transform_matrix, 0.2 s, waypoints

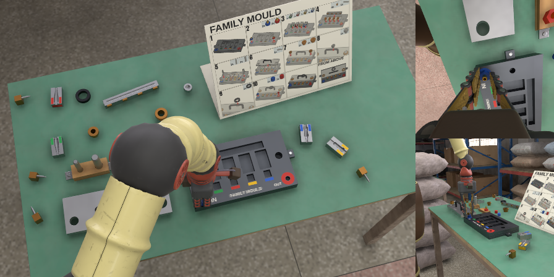R 275 -390 55, -1 0 -100, 87 -49 -1, 23. Base. Camera -99 -149 1433, 33 -23 -91, -56 -83 1
matrix: 0.489 0.872 -0.006 0.275 0.872 -0.489 0.005 -0.390 0.001 -0.007 -1.000 0.055; gripper: 0.023
base: 0.000 0.000 0.000

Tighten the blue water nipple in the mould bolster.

matrix: 0.845 0.535 -0.004 0.275 0.535 -0.845 0.001 -0.390 -0.003 -0.003 -1.000 0.054; gripper: 0.014
